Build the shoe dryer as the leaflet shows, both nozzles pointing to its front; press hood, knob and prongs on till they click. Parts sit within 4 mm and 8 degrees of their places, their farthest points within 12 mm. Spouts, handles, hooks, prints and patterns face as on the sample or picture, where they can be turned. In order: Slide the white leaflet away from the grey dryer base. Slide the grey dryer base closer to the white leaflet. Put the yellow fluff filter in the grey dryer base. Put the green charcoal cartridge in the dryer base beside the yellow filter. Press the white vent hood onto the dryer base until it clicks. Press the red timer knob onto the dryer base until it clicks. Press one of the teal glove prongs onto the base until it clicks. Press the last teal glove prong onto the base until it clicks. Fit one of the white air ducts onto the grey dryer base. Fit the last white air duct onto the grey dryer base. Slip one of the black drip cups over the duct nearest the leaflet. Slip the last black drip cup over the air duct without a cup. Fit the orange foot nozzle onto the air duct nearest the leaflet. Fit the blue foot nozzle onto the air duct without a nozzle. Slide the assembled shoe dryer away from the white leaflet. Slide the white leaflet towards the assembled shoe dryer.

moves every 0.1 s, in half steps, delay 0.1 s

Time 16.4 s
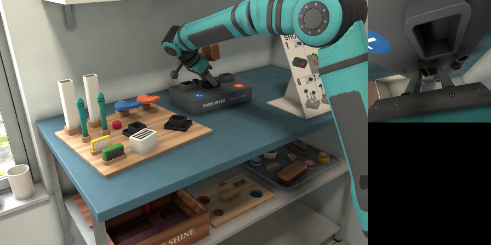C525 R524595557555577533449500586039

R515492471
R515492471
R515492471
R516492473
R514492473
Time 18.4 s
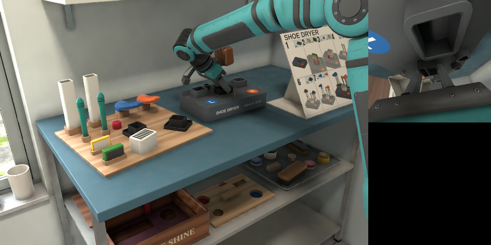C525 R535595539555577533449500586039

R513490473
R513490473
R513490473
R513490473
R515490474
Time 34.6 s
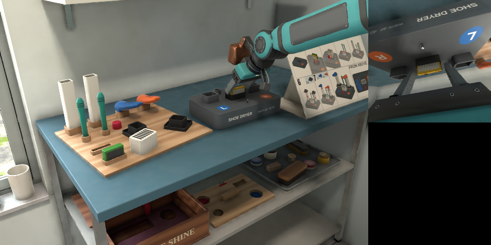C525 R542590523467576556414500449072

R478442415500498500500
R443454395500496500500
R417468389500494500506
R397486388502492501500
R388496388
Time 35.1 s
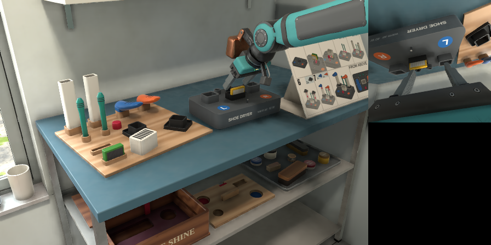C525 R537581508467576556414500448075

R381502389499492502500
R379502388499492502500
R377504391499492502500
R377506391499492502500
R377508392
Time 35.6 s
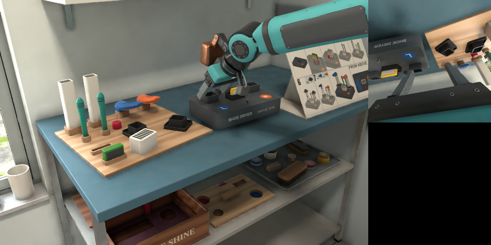C525 R513582486464576554417501444078

R375508391499492502500
R375508392
R376508391500492500500
R376510392500492500500
R375512392
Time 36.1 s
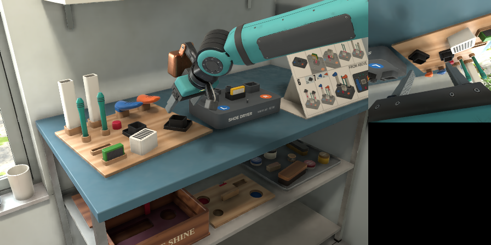C525 R490583466462576553419501441078

R374512394497492500500
R375516396
R376520403497492500500
R381526412
R396532435
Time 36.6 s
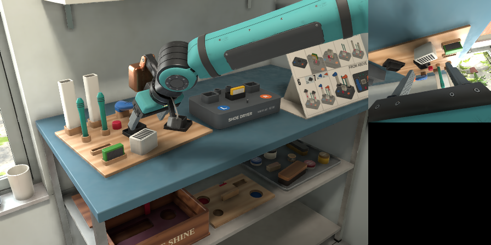C525 R466586447460576551422501438078

R416536458499496502500
R443534482
R464528497
hold
hold
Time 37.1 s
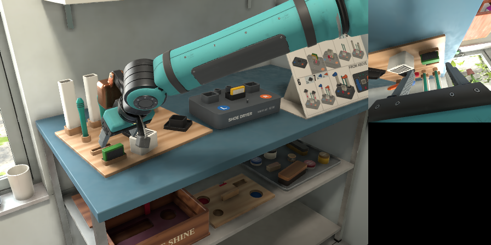C525 R452592440459576550423500436078

R499500502
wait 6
R504496501
hold
hold
R497512510
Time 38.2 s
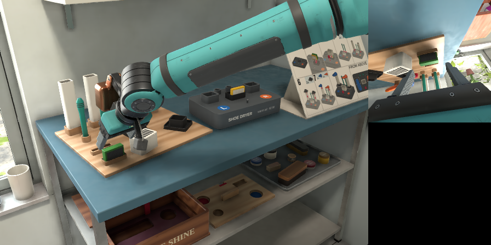C525 R451593441458576550423500436078

R486528520
R478542529
R476546532
R482538524
R489524517500500500500
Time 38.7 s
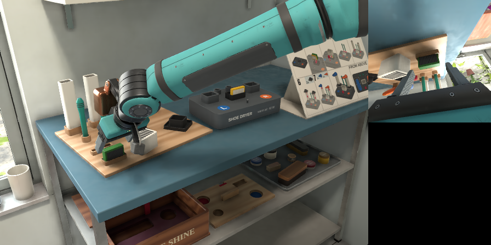C525 R448600445459576550423500436078

R495512509
R498506506500500500460
R500502503500500500460
R502500501500500500460
R502498501500500500460
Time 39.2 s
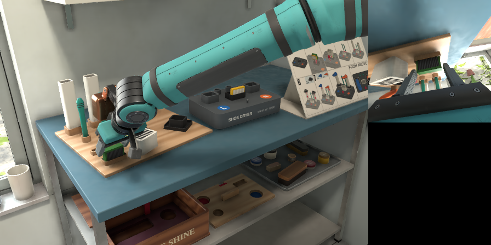C525 R447602447459576550423500436055

R502498501500500500490
R502498501500500500490
R502498501500500500490
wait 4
R503480500
R503460500
R503426500
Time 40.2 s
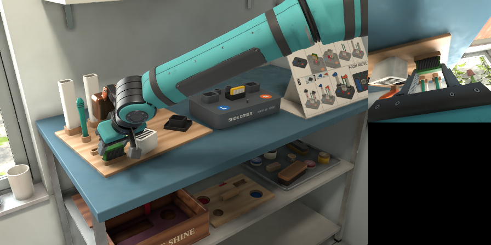C525 R447602447459577549423500436055

R509402502
R530394523
R560398547502502501500
R589416574502504501500
R608436589502506501500
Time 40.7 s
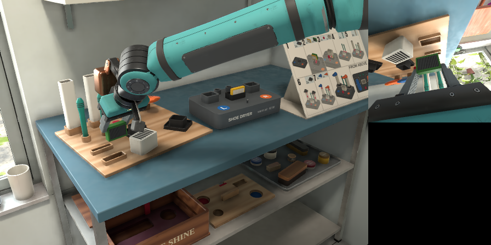C525 R451585451459576550423500436055

R618454600
R622466604500508500500
R623472606
R623474605501508498500
R623476606501508498500
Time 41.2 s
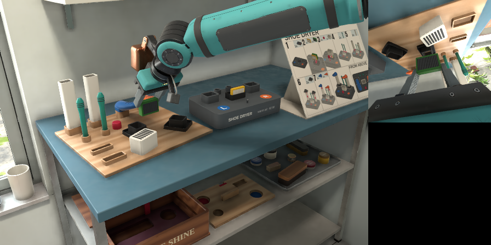C525 R475577471460576551421499439055

R625478606501508498500
R624478608500508500500
R625480607500508500500
R623480606
R623482607501508498500
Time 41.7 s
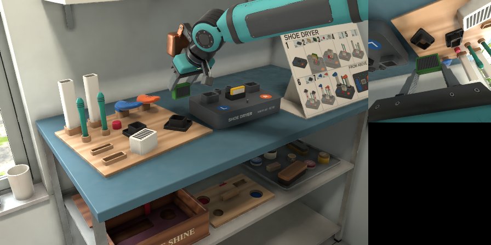C525 R496573490463577552418499443055

R624484605
R625484607503508499500
R625488608
R623492608503508499500
R622500605501508498500
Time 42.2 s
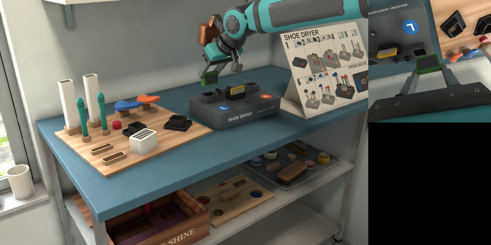C525 R521571512465576554416500446055

R616510600501508498500
R598528585
R575544565500504500500
R546554539
R524554519
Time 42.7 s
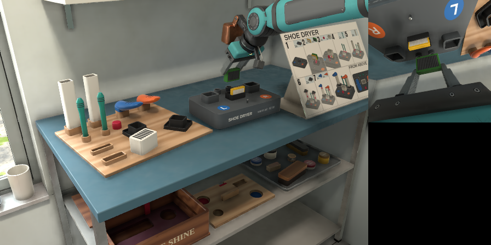C525 R538575527467576556414500449055

R510544506
R503532499
R501518498
hold
hold
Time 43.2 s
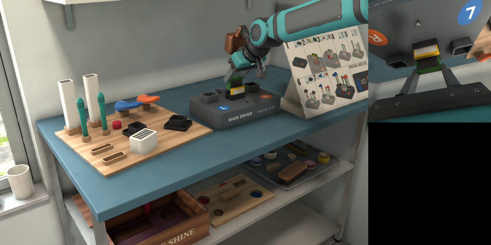C525 R540583529467576556414500449055

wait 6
R499498497
hold
hold
R499498497
hold
hold
R502502497
R503506495
R503510495
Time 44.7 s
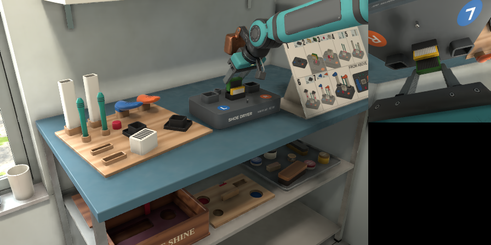C525 R539583528467576556414500449055

R502512497
R501514498
R501518498
R501522498
R501530498498500499500
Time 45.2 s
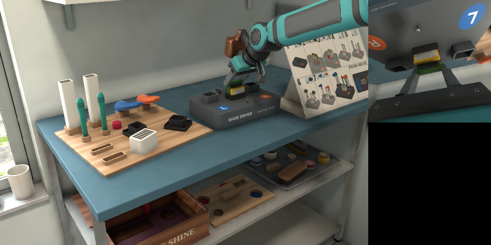C525 R539586528467576556414500449055

R500526500
R500522500
hold
hold
hold
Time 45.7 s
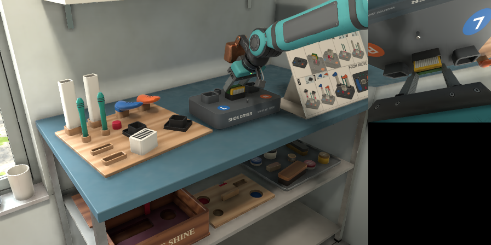C525 R539590528467576556414500449055

R501504498
R501500498500500500517
R501498498
R501496498
hold
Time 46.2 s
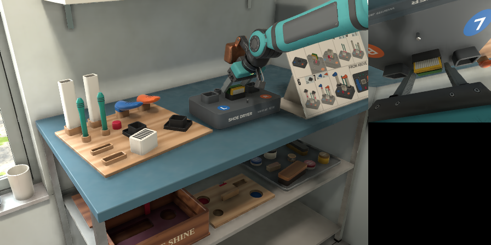C525 R539591528467577555414500449072

hold
hold
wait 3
R507482488
R511468474
R509450449500498500500
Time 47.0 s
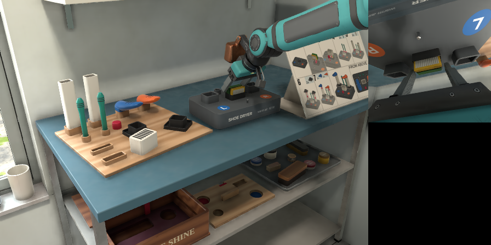C525 R540589528467577555414500449072

R497442426500496500500
R468448405500490500500
R442464391500486500521
R417482386500482500500
R405496385500482500500
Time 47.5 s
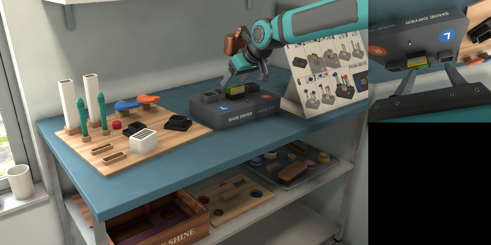C525 R534580511464576554417500444093

R397506388500480500500
R395510389500480500500
R393512389499480502500
R392516391499480502500
R391516390499480502500
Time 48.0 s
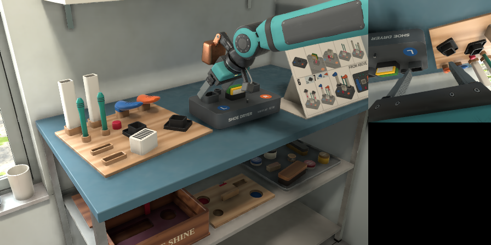C525 R516582492459576550423501436093

R390518392499480502500
R390518392499480501500
R388520394499480501500
R388524397499480501500
R388526400500480500500
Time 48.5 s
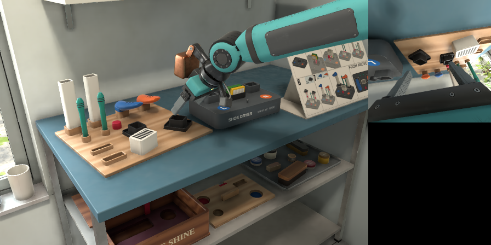C525 R494586470452576544433500426093

R391532407500480500500
R395536418500482500500
R409540440498486501500
R426540464498490501500
R450534483
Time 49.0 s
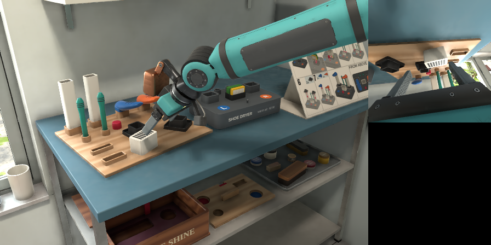C525 R476592457449577539440501420093

R469526495
R483514500
hold
R498502501
hold
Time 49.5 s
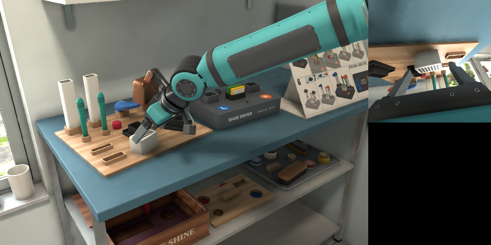C525 R470596456448577538442500419093

hold
hold
R502498499
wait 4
R503498500
hold
hold
R494512509
R486526518
R476542525
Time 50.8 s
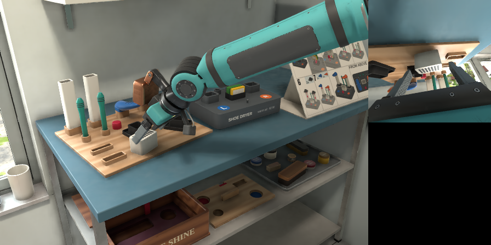C525 R470598457448577537442500419093

R471546528
R475536520
R483524514
R492512506
R497506502
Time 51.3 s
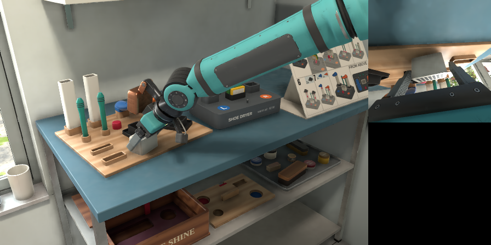C525 R465605461448577537442500419093

hold
hold
hold
R503498500500498500460
R501498502500498500460
R501498502500500500460
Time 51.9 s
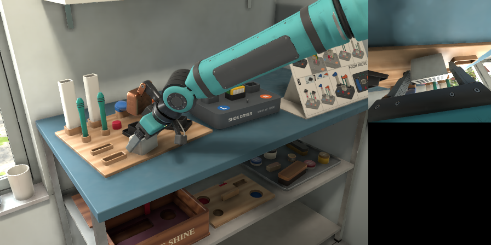C525 R465606461448577537442500418074

R500498500500500500490
R502498499500500500490
R502498499500500500490
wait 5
R503478500
R507458503
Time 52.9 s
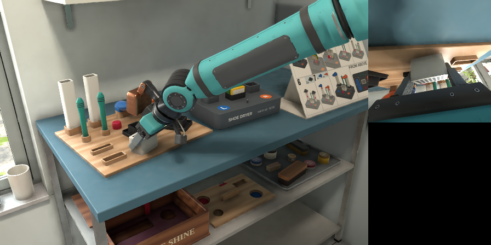C525 R465606461448577537442500418070

R524430520500504500500
R547414538500508500500
R573414561501512502500
R594424578501516502500
R607436590501518502500
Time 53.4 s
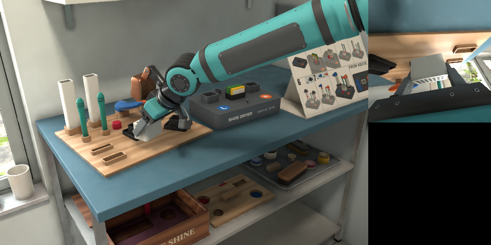C525 R471593467449577539439500420070

R611444596500518500500
R615452600500518500500
R617456600500518500500
R619458600501520499500
R618460600501520499500
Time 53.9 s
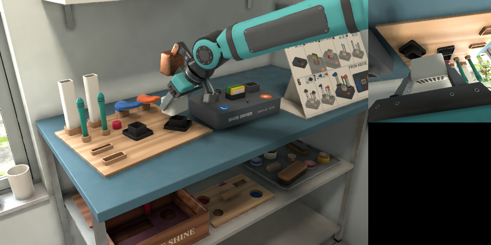C525 R492584485453576544431499428070

R618462600501520499500
R618464600501520499500
R619466601501520499500
R620468603501520498500
R620472603501520498500
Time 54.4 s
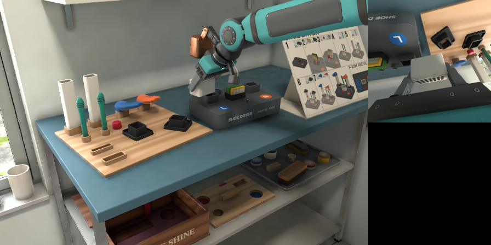C525 R512578502459577549423500436070

R620478600501520498500
R615490597501520498500
R605504590501518498500
R581522570500514500500
R556538546500510500500
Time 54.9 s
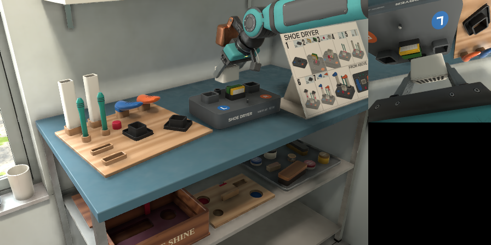C525 R533574521465577554416500446070

R532538524
R515532509
R505518503
hold
R501502498
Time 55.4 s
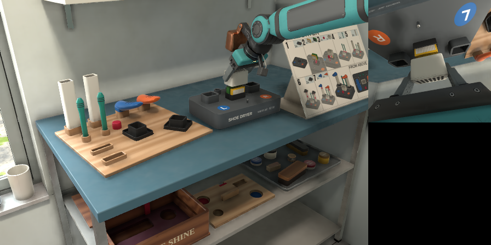C525 R540581527467577555414500449070

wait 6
R499498497
hold
hold
hold
R501502498
R502506497
R502510497
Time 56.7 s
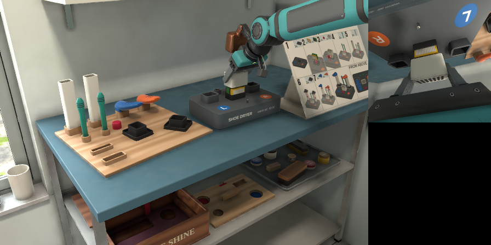C525 R540581527468577555414500449070

R502512497
R499514497
R499518497
R499526497
R501532498
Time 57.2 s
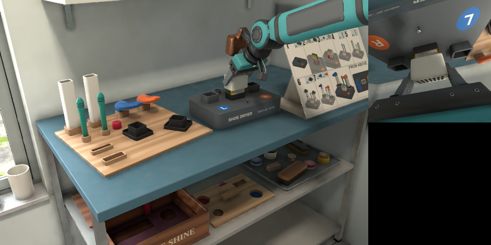C525 R540584527468577555414500449070

R501538498
R501538498
R501532498
R501524498
R501514498
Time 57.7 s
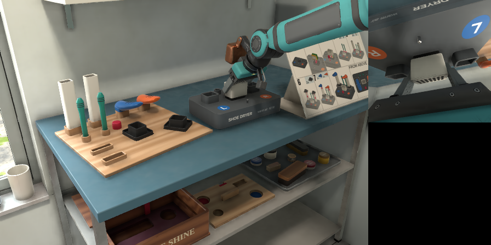C525 R540592527467577555414500450070

hold
hold
hold
R501502498500500500512
hold
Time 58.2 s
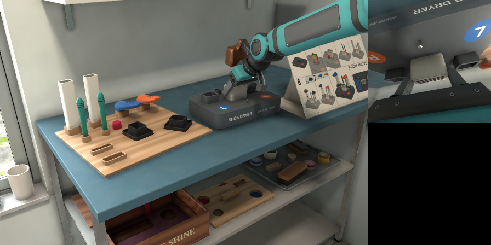C525 R540593527467576556414500450072

hold
hold
R501490498
R501476498
R502464497
R502456497
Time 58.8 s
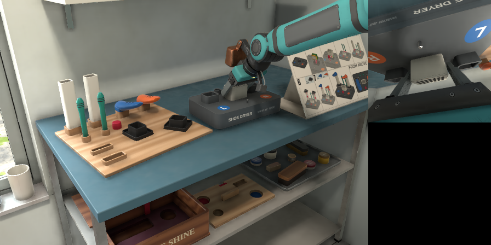C525 R540592527467577555414500450082

R503452495
R503452495
R502456497
R500466496
R499480497500500500460
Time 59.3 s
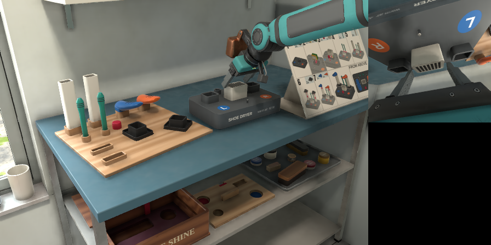C525 R541584526467577556414500449082

R499492497500500500460
R501498498500500500460
R501504498500500500468
R501506498
R501508498
